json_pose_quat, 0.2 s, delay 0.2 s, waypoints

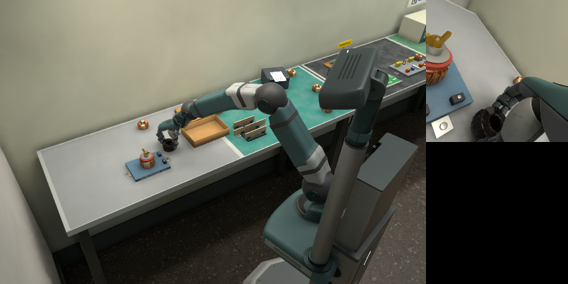R 690 120 851, 1 1 -100, 99 16 1, 52, tips 15 12 124, 21 79 125, 3 79 125. Base. Camera -267 864 1868, 52 -56 -64, -73 -69 0
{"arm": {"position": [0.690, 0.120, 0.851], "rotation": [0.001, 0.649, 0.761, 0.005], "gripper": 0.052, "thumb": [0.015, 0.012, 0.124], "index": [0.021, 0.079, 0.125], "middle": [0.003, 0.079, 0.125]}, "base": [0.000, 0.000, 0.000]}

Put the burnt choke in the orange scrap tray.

{"arm": {"position": [0.691, 0.117, 0.902], "rotation": [0.002, 0.649, 0.761, 0.005], "gripper": 0.037, "thumb": [0.017, 0.040, 0.119], "index": [0.020, 0.060, 0.122], "middle": [0.004, 0.069, 0.123]}}
